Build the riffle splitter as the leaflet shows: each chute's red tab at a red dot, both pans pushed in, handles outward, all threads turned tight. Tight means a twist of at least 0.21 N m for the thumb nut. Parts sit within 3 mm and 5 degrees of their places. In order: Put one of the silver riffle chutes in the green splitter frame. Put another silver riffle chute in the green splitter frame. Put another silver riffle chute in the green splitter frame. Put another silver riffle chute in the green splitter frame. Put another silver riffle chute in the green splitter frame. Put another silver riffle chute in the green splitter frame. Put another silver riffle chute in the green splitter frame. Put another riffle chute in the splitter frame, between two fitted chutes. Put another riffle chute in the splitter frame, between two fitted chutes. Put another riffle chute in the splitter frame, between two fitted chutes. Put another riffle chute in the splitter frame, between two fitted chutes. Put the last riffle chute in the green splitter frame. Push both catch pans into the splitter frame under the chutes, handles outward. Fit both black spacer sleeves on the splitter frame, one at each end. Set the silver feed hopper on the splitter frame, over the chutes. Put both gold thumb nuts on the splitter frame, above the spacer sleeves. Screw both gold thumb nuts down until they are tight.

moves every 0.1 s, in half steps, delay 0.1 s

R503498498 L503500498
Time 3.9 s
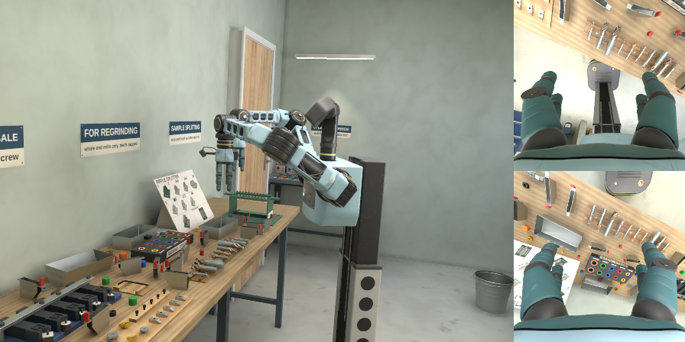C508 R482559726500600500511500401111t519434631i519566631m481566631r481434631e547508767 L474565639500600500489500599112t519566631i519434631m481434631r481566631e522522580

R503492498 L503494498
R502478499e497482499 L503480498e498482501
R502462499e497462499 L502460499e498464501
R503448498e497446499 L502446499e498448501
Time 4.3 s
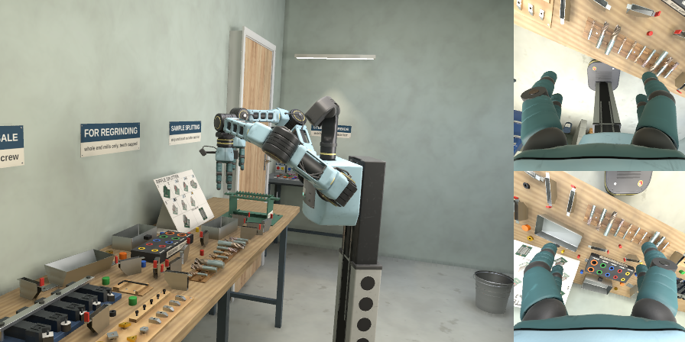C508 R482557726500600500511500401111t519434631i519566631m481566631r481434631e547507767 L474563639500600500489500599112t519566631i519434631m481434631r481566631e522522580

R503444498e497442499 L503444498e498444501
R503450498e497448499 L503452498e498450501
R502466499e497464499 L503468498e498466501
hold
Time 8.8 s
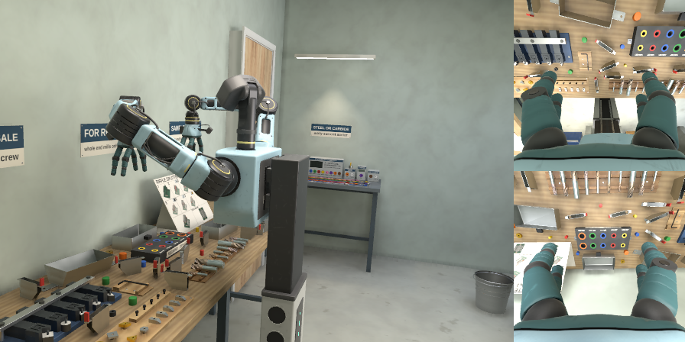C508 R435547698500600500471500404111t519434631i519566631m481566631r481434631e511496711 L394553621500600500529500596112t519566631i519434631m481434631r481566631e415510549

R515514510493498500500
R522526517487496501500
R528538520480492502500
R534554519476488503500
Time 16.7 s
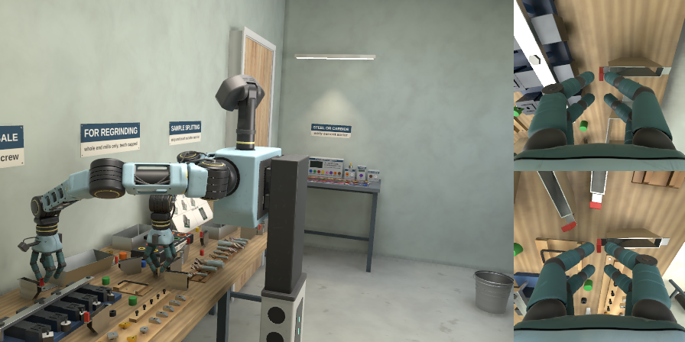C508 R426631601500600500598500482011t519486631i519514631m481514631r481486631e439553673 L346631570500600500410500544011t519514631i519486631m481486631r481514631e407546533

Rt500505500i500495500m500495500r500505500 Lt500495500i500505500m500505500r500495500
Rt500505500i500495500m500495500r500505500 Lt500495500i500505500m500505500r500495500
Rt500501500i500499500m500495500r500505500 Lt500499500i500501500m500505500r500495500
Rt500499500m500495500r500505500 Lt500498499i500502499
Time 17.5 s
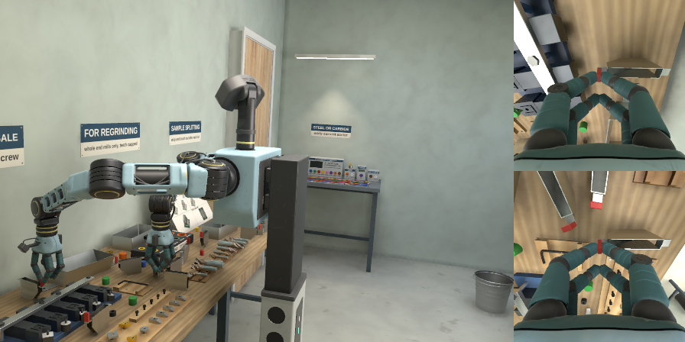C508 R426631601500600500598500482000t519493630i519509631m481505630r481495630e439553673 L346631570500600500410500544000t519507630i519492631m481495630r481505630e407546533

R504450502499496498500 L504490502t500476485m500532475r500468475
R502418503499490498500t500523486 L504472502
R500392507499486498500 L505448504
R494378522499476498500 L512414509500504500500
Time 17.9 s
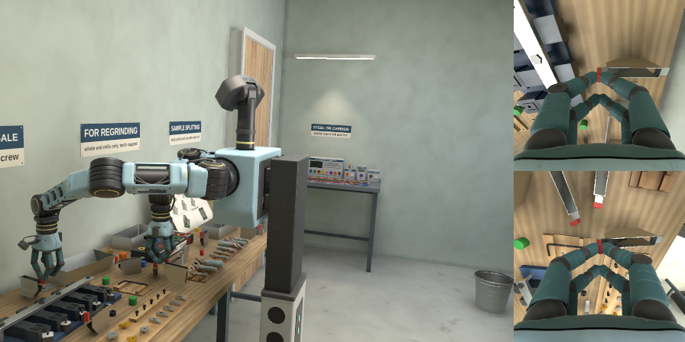C508 R426622602500600500599500485000t519494630i519509631m481505630r481495630e439549674 L346628570500600500410500544000t519507630i519492631m481495630r481505630e407545532

R487380540501466497500 L527394522501512502500
R474398566501454497500 L553402543501530502500
R464420589501444495500 L581424566502544503500
R456446607501438495500 L597446582504556502500e512462486
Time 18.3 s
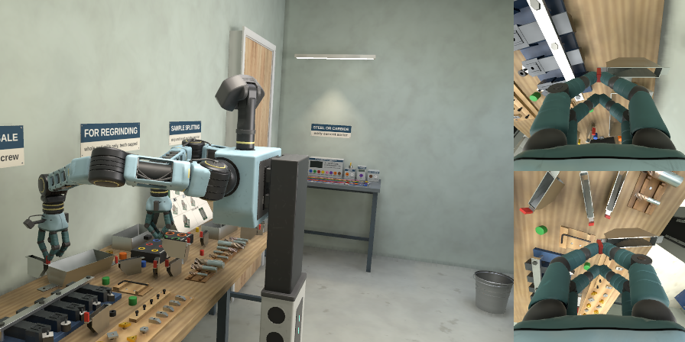C508 R423603609501600500600499506000t519494630i519509631m481505630r481495630e441540681 L351613574499600500415499553000t519507630i519492631m481495630r481505630e409537528

R451462617503436494500 L606456589504560502500
R448474621504434495500 L608460589504562502500
R448476621504434495500 L608460589504562502500
R450478620504434495500 L608462589504562500500
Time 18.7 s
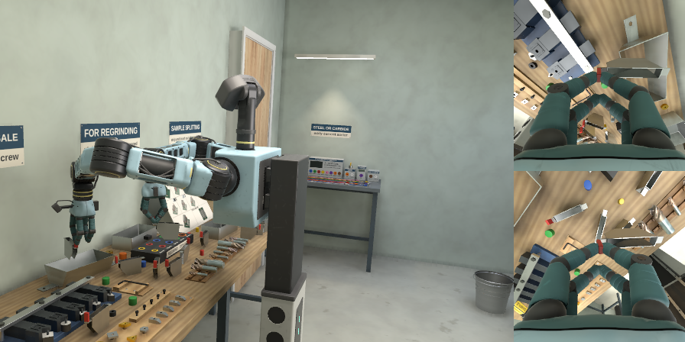C508 R414596628504600502590495543000t519494630i519509631m481505630r481495630e445538694 L368605589497600503438496579000t519507630i519492631m481495630r481505630e411531526

R450478620504434495500 L608462589504562500500
R450478620505434497500 L608462589504562500500e494478536
R448478621505432497500 L608462589505562501500e493476544
R448478621506432499500 L608462589506562499500e493476551
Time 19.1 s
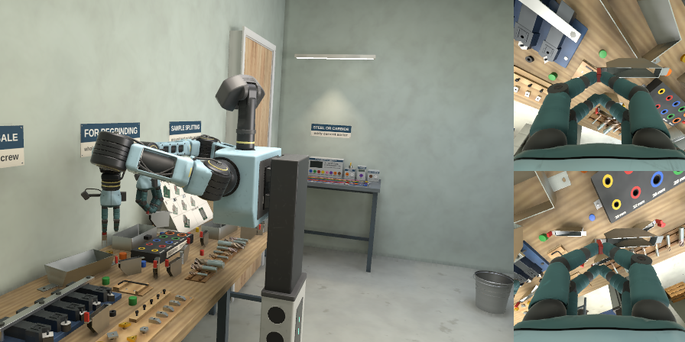C508 R404592651506600506563492577000t519494630i519509631m481505630r481495630e452538705 L388598606497600506475493597000t519507630i519492631m481495630r481505630e411526531

R451478617506434499500 L608462589506562499500
R458482599506446499500t500522487i500463473 L607462588506562499500
R470486576506458499500 L605462587506560499500
R484492544504474500500 L590468575505550497500
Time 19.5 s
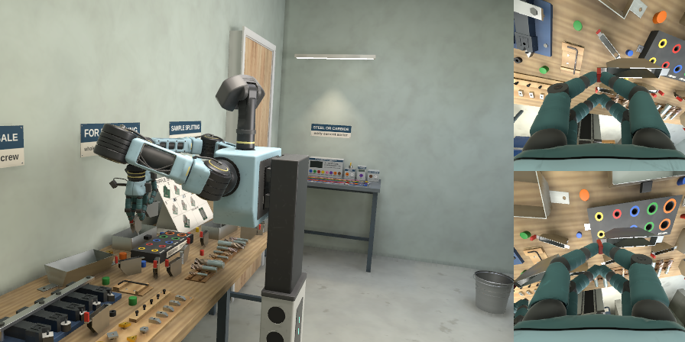C508 R396589668504599510536489593000t519494630i519509631m481505630r481495630e455537709 L404592620500600509506491599000t519507630i519492631m481495630r481505630e410523538

L573476557505540497500
L545486534503524498500
L523492515
R501498497 L508496502502504499500
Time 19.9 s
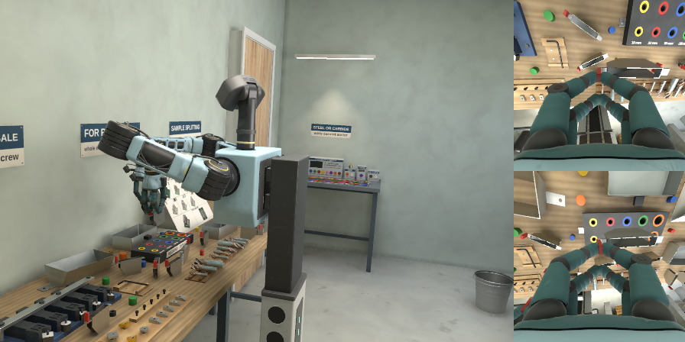C508 R395588672504599511528488595000t519494630i519509631m481505630r481495630e456537710 L415588629503599511528489595000t519507630i519492631m481495630r481505630e409521548

hold
hold
Lt500477486i500537472
hold
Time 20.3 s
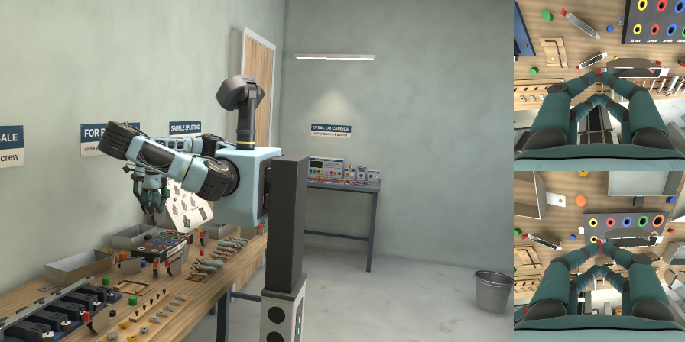C508 R395588672504599511528488595000t519494630i519509631m481505630r481495630e456537710 L415588629503599511528488595000t519507630i519492631m481495630r481505630e409521548

hold
R502498496 L501500497
hold
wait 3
B498497500
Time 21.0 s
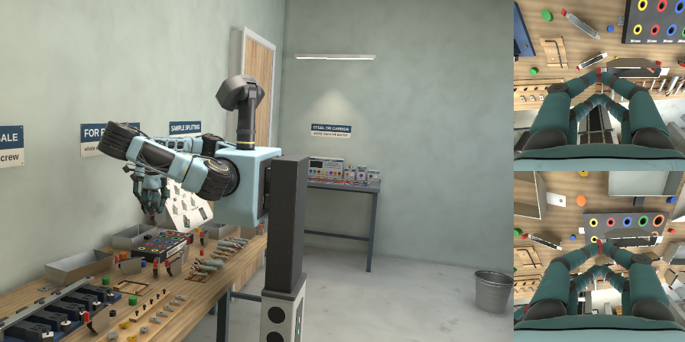C508 R395588672504599511528488595000t519494630i519509631m481505630r481495630e456537709 L415588629503599511528488595000t519507630i519492631m481495630r481505630e409522547

B494488500
B487476500
B480464501
B475455501
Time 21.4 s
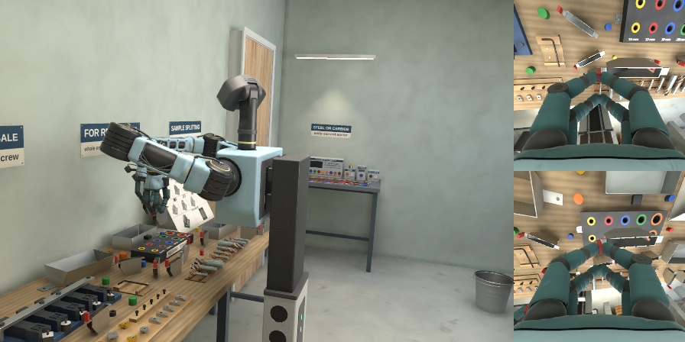C508 R397589674504599512528487595000t519494630i519509631m481505630r481495630e460537713 L417589632504599512528488595000t519507630i519492631m481495630r481505630e413522551

B471449501
B470447500
B471447501
R497500495t500521488i500463472 B473451501
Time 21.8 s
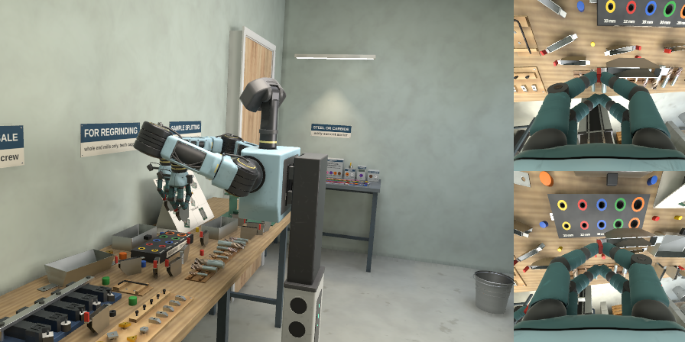C508 R419588695503599511528488595000t519494630i519509631m481505630r481495630e481537734 L439588652503599511528489595000t519507630i519492631m481495630r481505630e435522572

B477459501
L500500496 B482469500
B489480500
B496491500
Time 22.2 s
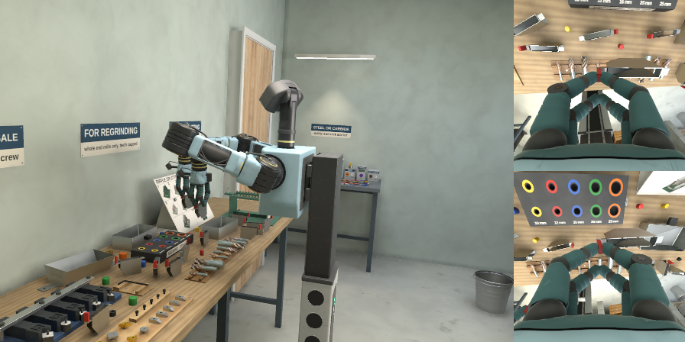C508 R431588707503599511528489595000t519494630i519509631m481505630r481495630e491537744 L451588665503599511528489595000t519507630i519492631m481495630r481505630e445522582

B500496500
B500492500
B500485500
B499477500
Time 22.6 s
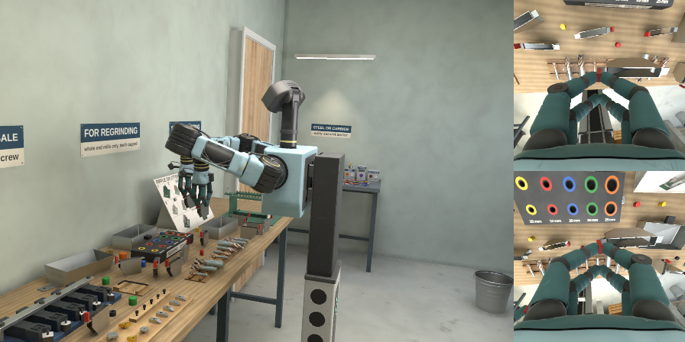C508 R432589709504599512528487595000t519494630i519509631m481505630r481495630e494537749 L452589666504599512527488595000t519507630i519492631m481495630r481505630e448522587

B499471499
B499465499
B499460500
B498455500
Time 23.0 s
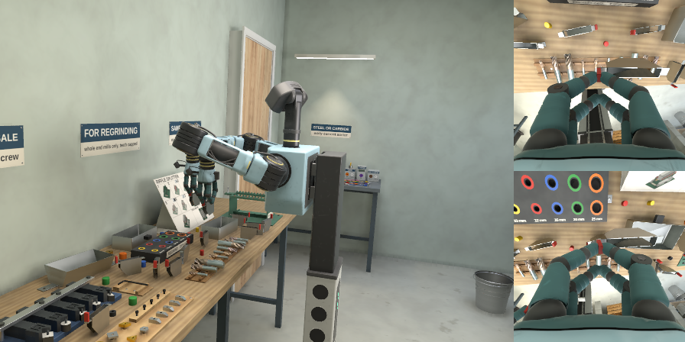C508 R437588721503599511528488595000t519494630i519509631m481505630r481495630e497537759 L457588679503599511528488595000t519507630i519492631m481495630r481505630e451522597

B498451500
B499447499
B499443499
B498440499
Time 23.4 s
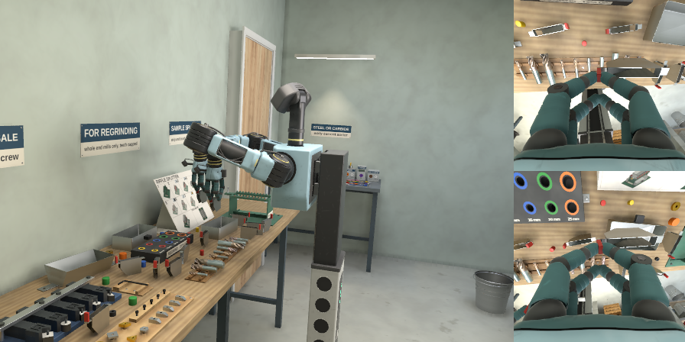C508 R444588743504599512528488595000t519494630i519509631m481505630r481495630e506537785 L464588701503599511528488595000t519507630i519492631m481495630r481505630e459522623

B498437499
B498435499
B498434499
B498433499
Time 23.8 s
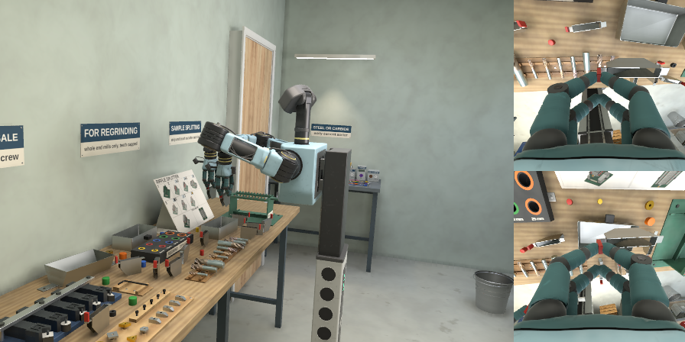C508 R451588767504599511528488595000t519494630i519509631m481505630r481495630e513537804 L472589724503599511528488595000t519507630i519492631m481495630r481505630e466522642

Ri500462471 B498433499
B498433500
B498435500
B498436499
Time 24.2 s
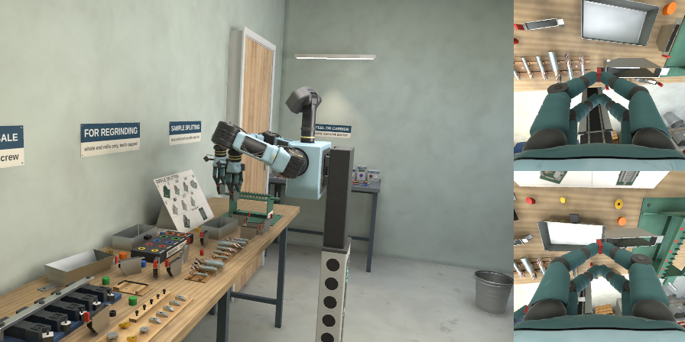C508 R461588794504599511529488595000t519494630i519509631m481505630r481495630e522537832 L481589752503599511528488595000t519507630i519492631m481495630r481505630e475522670

B498439499
B498441499
B498445499
B499449499
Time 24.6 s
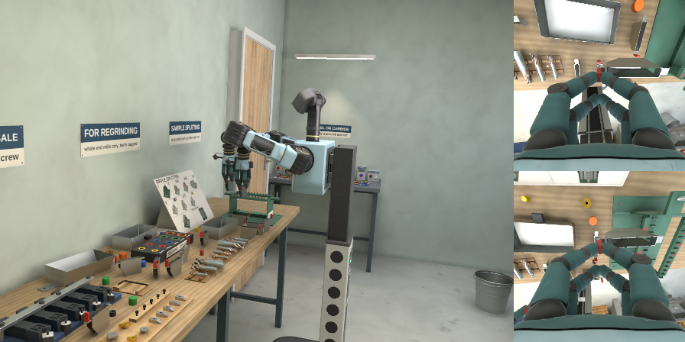C508 R470588820504599511529488595000t519494630i519509631m481505630r481495630e531537857 L490589777503599511529489595000t519507630i519492631m481495630r481505630e483522695

B499454500
B499458500
B499463500
B499469499
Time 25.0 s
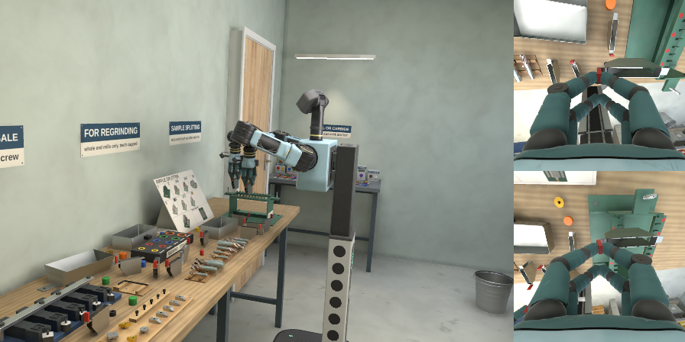C508 R477589842504599511529488595000t519494630i519509631m481505630r481495630e539537880 L497589799503599511529489595000t519507630i519492631m481495630r481505630e491522719

B499476499
B499482500
B500488500
B500494500
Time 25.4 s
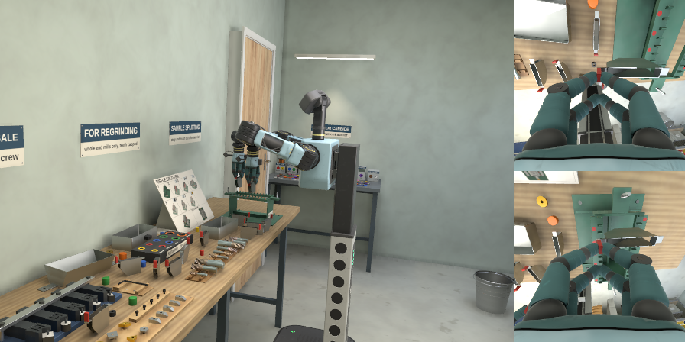C508 R480588851504599511529488595000t519494630i519509631m481505630r481495630e541537888 L500589808503599511529489595000t519507630i519492631m481495630r481505630e494522726

hold
hold
hold
hold
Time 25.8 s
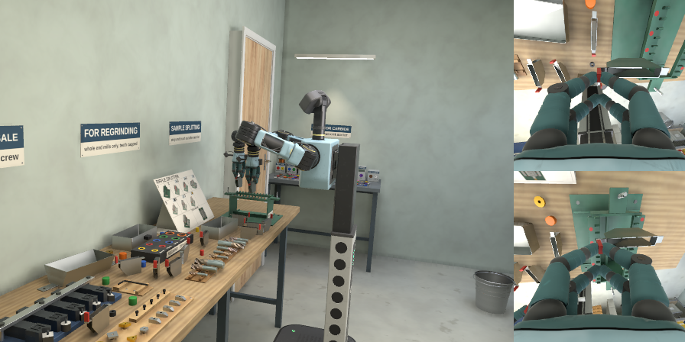C508 R480588851504599511529488595000t519494630i519509631m481505630r481495630e542537889 L500589809503599511529488595000t519507630i519492631m481495630r481505630e494522727

hold
R504506502
R504514502503498501500
R506520503
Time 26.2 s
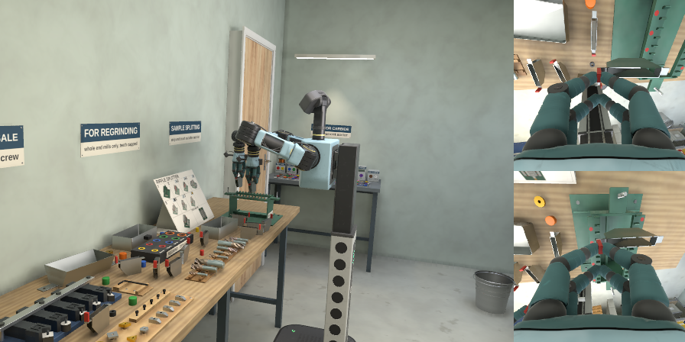C508 R481589852504599511529488595000t519494630i519509631m481505630r481495630e542537889 L500589809503599511529488595000t519507630i519492631m481495630r481505630e494522727

R506522503
R506516503
Rt500520489i500462470
hold
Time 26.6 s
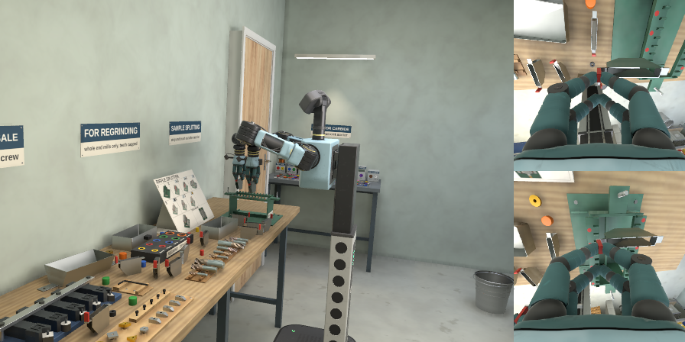C508 R481593853503599512528487595000t519494630i519509631m481505630r481495630e542539890 L500589809503599511529488595000t519507630i519492631m481495630r481505630e494522727

hold
hold
R501500495502498499500 Lt500478487i500537471
R502502492
R502504492
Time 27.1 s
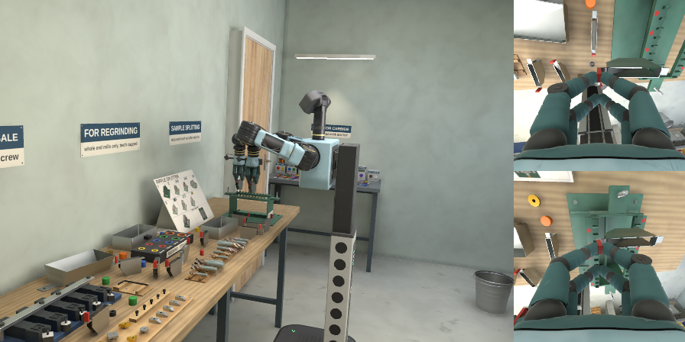C508 R481593852504599513528487595000t519493630i519509631m481505630r481495630e542539889 L500589809503599511529488595000t519507630i519492631m481495630r481505630e494522727

R501506495
R502514496
R502522499
R503532498
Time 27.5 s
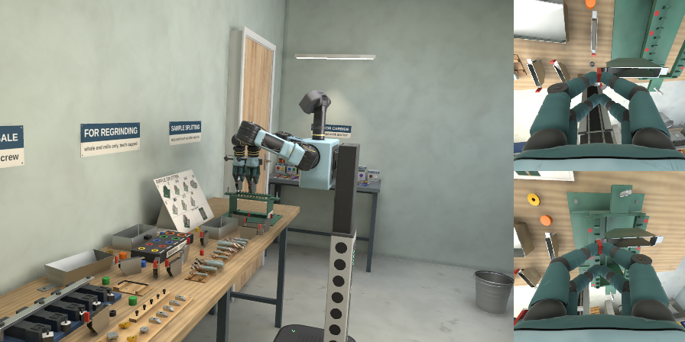C508 R481594852504599513527486595000t519493630i519509631m481505630r481495630e542539889 L500589809503599511529488595000t519507630i519492631m481495630r481505630e494522727

R503538501
R504544502
R505548504501500502500
R504552502
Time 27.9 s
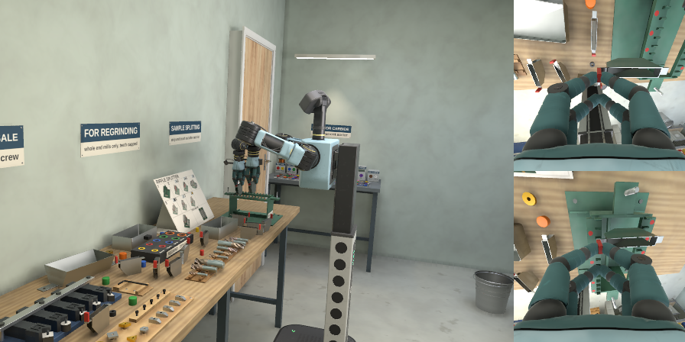C508 R481601852504599513527486595000t519493630i519509631m481505630r481495630e541542889 L500589809503599511529488595000t519507630i519492631m481495630r481505630e494522727

R503552501
R502544499
R502532499
R503518498
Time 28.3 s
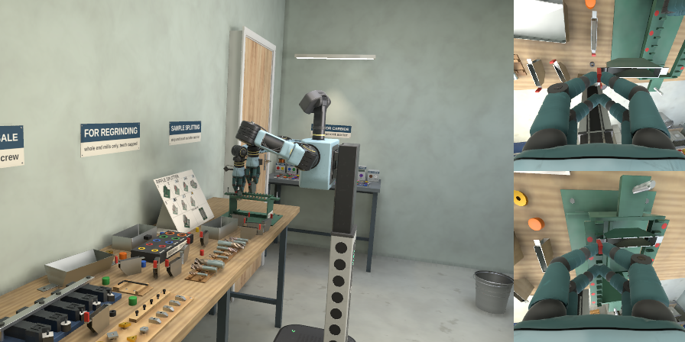C508 R481610852503599513527486595000t519493630i519509631m481505630r481495630e541546889 L500589809503599511529488595000t519507630i519492631m481495630r481505630e494522727

hold
hold
hold
R502496499t500516493i500469479m500475483r500525483
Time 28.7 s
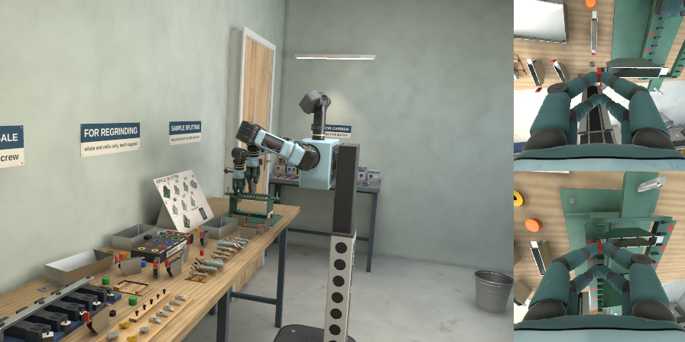C508 R481612852503599513527486595000t519493630i519509631m481505630r481495630e541547889 L500589809503599511529488595000t519507630i519492631m481495630r481505630e494522727

R502490499t500505498i500488495m500491496r500509496
R502474499500496500500t500499500i500501500m500501500r500499500
R504454500500488500500t500497500i500503500m500503500r500497500
R513428506497472499500t500495500i500504500m500505500r500495500
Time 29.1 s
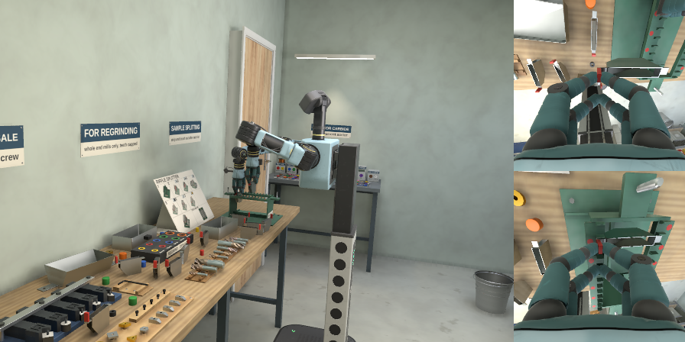C508 R481611852503599513527486595001t519492631i519510631m481506630r481494630e541546889 L500589809503599511529488595000t519507630i519492631m481495630r481505630e494522727

R526414513496458500500t500489500i500509499m500510500r500490500
R542424524496444500500t500491500i500507499m500510500r500490500
R556450537496436500500i500505500m500508501r500492501
R568482544495432499500
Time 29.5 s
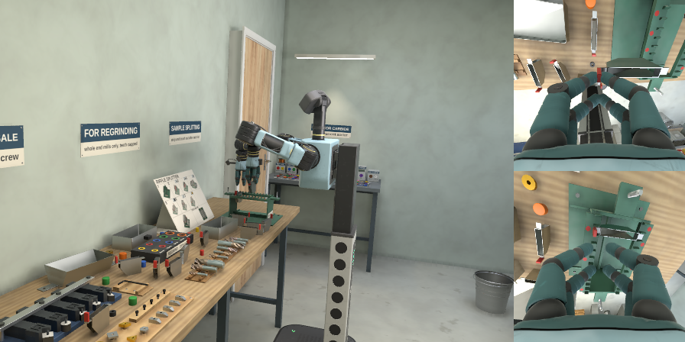C508 R484598854500599512506488599018t519483631i519518631m481514630r481486630e546541894 L500589809503599511529488595000t519507630i519492631m481495630r481505630e494522727

R575504549494432497500
R578518549494432497500
R581526550495430496500r500499500 L501498502
R581528550495430496500 L498498520498500501500
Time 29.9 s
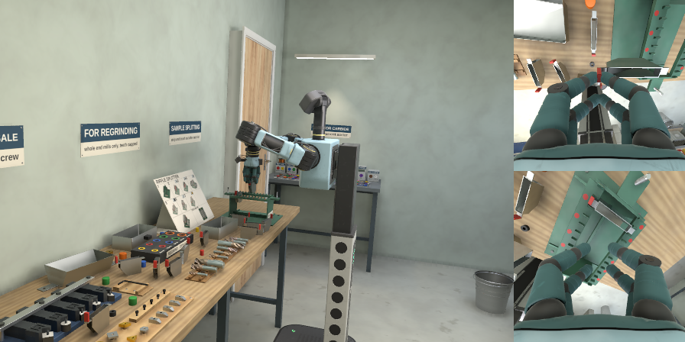C508 R498597863496600507462492592022t519481631i519519631m481518631r481482631e564543906 L500589809503599511529488595000t519507630i519492631m481495630r481505630e494522727

R582530549495430496500 L491500545
R582530552496432493500 L482500580495500503500
R582530552496432493500 L476500609493500504500
R579530551496432493500 L472500626493498504500
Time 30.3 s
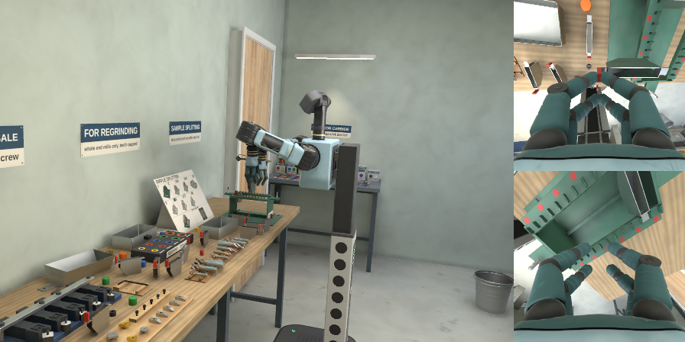C508 R510602871496600503431495572022t519481631i519520631m481518631r481481631e577545910 L499589815503599510529490595000t519507630i519492631m481495630r481505630e494522735

R577528548496432493500 L471500633493498504500
R564522539499444494500 L471498633494498506500
R549516529500456496500 L474500625496498505500
R530508515501474497500 L482510592498500504500
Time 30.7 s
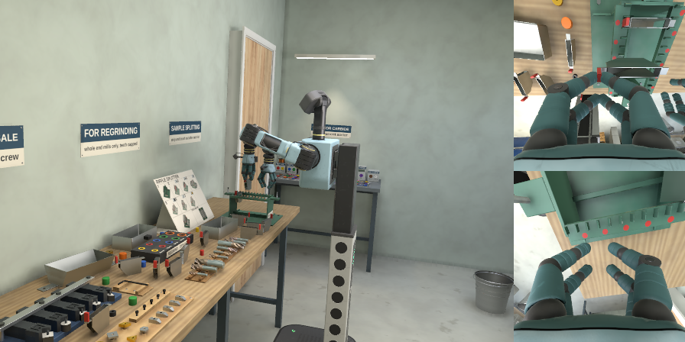C508 R522607880499600500409499541022t519481631i519520631m481518631r481481631e592547912 L493589838502600504528496596000t519507630i519492631m481495630r481505630e499526759

L490520554
L495522524
L497516506502500503500
hold
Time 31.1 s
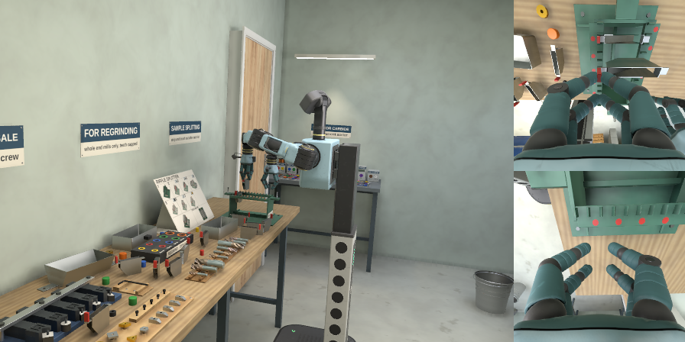C508 R526608882500600500405500530022t519481631i519520631m481518631r481481631e596547912 L491591851501600502528498596000t519507630i519492631m481495630r481505630e506532774

hold
L502498499
hold
hold
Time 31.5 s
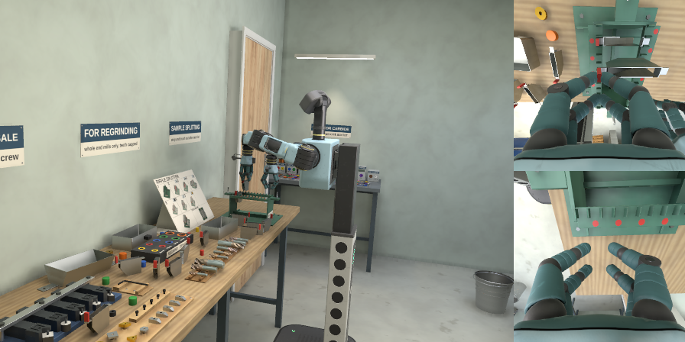C508 R526608882500600500405500530022t519481631i519520631m481518631r481481631e596547912 L491593851500600502528498596000t519507630i519492631m481495630r481505630e507533775

hold
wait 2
R501498497 L501498495
hold
hold
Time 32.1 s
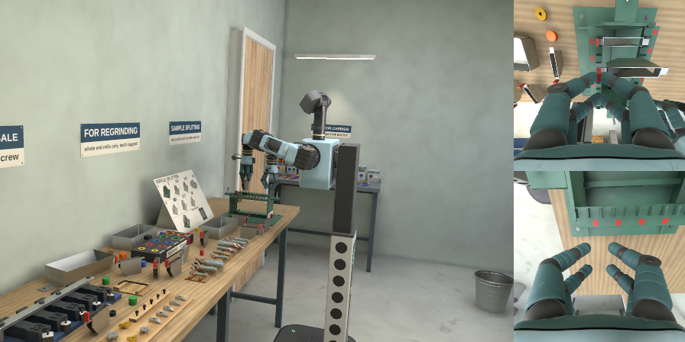C508 R526608882500600500405500530022t519481631i519520631m481518631r481481631e596547912 L490593851500600502528498596000t519507630i519492631m481495630r481505630e506533774

L501498495
hold
R502498496
hold
L501498495
L500500488502500499500
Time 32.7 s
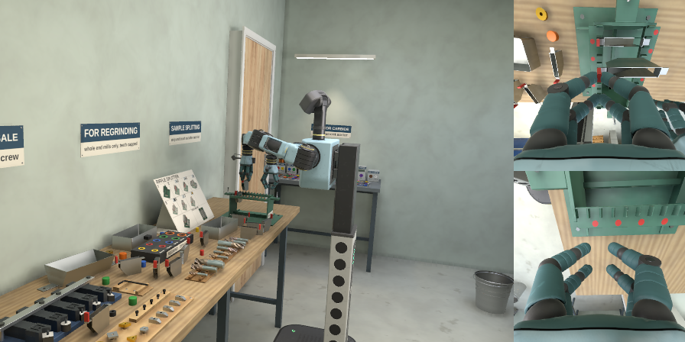C508 R526608882500600500405500530022t519481631i519520631m481518631r481481631e596547912 L490593851500600502528498596000t519507630i519492631m481495630r481505630e506533774

L499502487503500498500
L500504488
L499508491
L501516495
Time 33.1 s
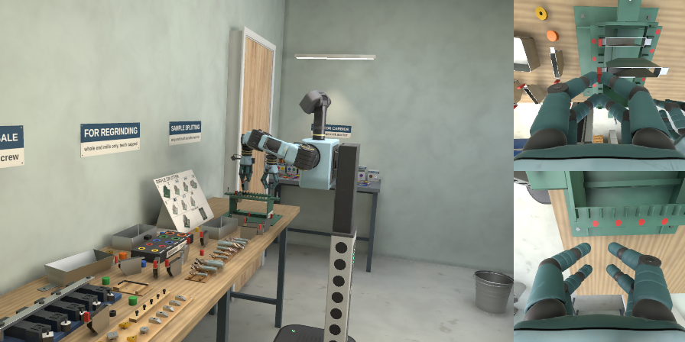C508 R526608882500600500405500530022t519481631i519520631m481518631r481481631e596547912 L490593849500600503528497596000t519507630i519492631m481495630r481505630e505533772

L502526496
L503534498
L502542499
L503548501
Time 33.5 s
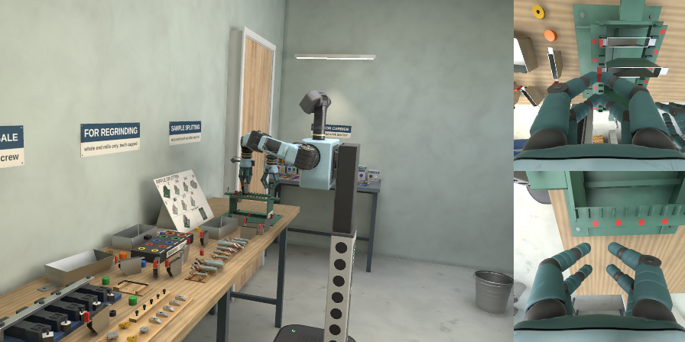C508 R526608882500600500405500530022t519481631i519520631m481518631r481481631e596547912 L490597849501600503528497596000t519507630i519492631m481495630r481505630e504534772

L504550502
L503552501
L502548499
L502540496
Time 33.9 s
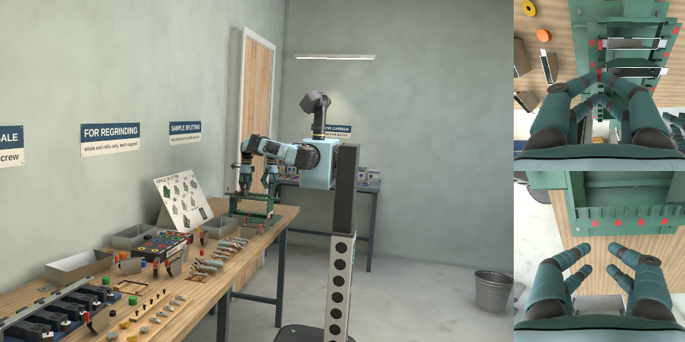C508 R526608882500600500405500530022t519481631i519520631m481518631r481481631e596547912 L490607850501600503528497596000t519507630i519492631m481495630r481505630e504540774

L502526496
hold
hold
hold
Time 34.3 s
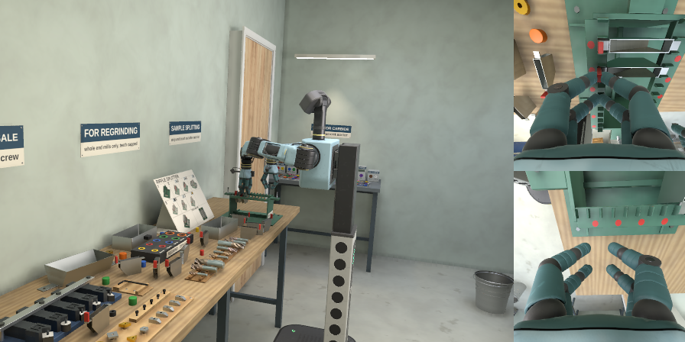C508 R526608882500600500405500530022t519481631i519520631m481518631r481481631e596547912 L490611850501600503528497596000t519507630i519492631m481495630r481505630e504542774

R501476497 L502496496t500488495i500521489m500518490r500482490
R500450493 L502490496t500499500i500499500m500501500r500501500
R500418477 L501470495t500502500i500498500m500498500r500502500
R500400453e474474499 L499454487t500504500i500496500m500496500r500504500
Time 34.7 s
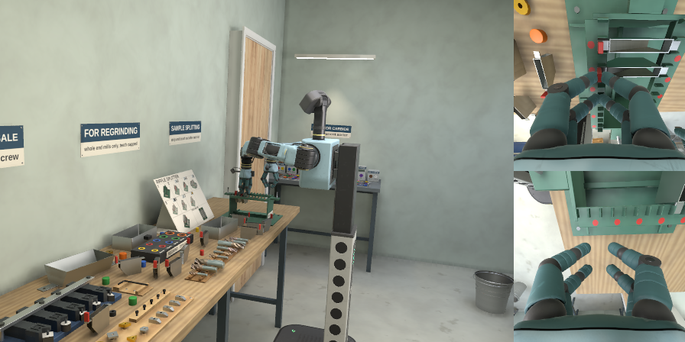C508 R526605882500600500405500530022t519481631i519520631m481518631r481481631e596547912 L490611850501600503528497596001t519508631i519491631m481495630r481506630e504542774

R502410420e450468497 L489456451t500510499i500491499m500489500r500510500
R501432391 L480470410m500489500r500510500
R499462368 L473488379500500500500t500506500i500494500e446460393
R498482359 L469500365m500495500r500505500
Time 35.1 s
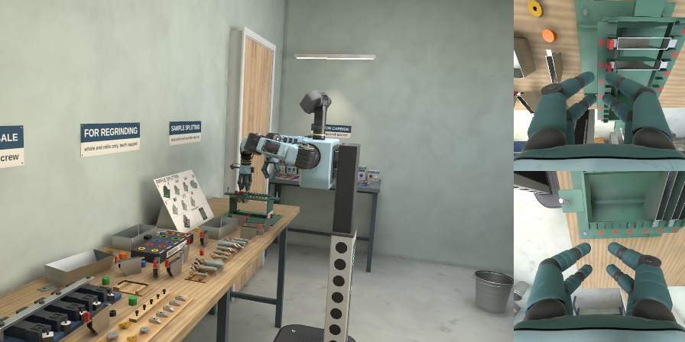C508 R526590871499600500405499530022t519481631i519520631m481518631r481481631e589542912 L489605844500600504528497596017t519517631i519484631m481486631r481514631e500536766

R500494358 L472506361
R502498357 L472510361497502499500
R502498357e376474447 L472510361
R501500356e374472432 L471510359
